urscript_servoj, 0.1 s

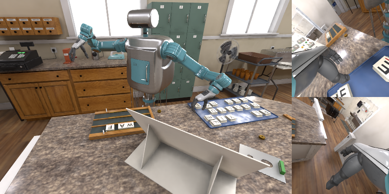R joints 68 73 -30 125 76 -97 42, 421 -342 314, 0 0 -100, 100 0 0, 96, tips 15 -12 123, 21 106 124, 4 106 125. L joints -47 27 69 112 95 -90 -72, 134 511 58, 2 -1 -100, -79 61 -2, 51, tips 15 -14 124, 21 -80 125, 4 -81 126. Torso joints 368. Base. Camera 908 709 542, -68 -56 -48, -63 77 -1
servoj([1.1927, 1.2708, -0.5259, 2.1829, 1.3258, -1.6859, 0.7410]) # right
rq_move(0) # right
set_thumb([0.015, -0.012, 0.123]) # right
set_index([0.021, 0.106, 0.124]) # right
set_middle([0.004, 0.106, 0.125]) # right
servoj([-0.8145, 0.4668, 1.2123, 1.9612, 1.6551, -1.5786, -1.2525]) # left
rq_move(119) # left
set_thumb([0.015, -0.014, 0.124]) # left
set_index([0.021, -0.080, 0.125]) # left
set_middle([0.004, -0.081, 0.126]) # left
set_torso([0.368])
set_base([0.000, 0.000, 0.0000])

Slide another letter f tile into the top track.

servoj([1.1938, 1.2698, -0.5265, 2.1832, 1.3249, -1.6874, 0.7413]) # right
servoj([-0.8721, 0.4508, 1.3126, 1.7905, 1.7008, -1.6488, -1.4343]) # left
set_base([0.000, 0.000, 0.0001])
